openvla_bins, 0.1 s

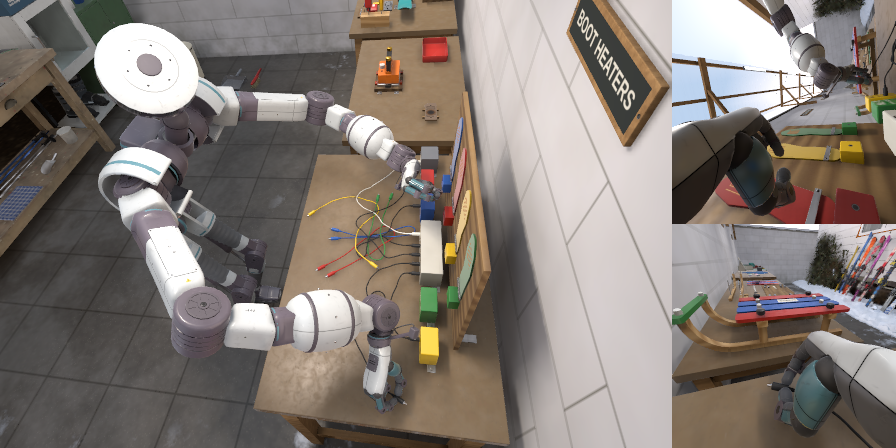R 163 477 993, 48 75 44, -62 65 -43, 0, tips 24 42 133, 28 68 135, 8 54 80. L 316 -81 1136, 72 53 -45, 61 -17 77, 11, tips 24 -36 133, 26 -80 136, 9 -54 93. Base. Camera 1127, -11 -62 -78

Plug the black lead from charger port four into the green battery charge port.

128 127 126 128 128 128 0 128 128 128 128 128 128 128 128 128 128 128 128 128 128 128 24 128 128 128 128 128 128 128 128 128 128 128 128
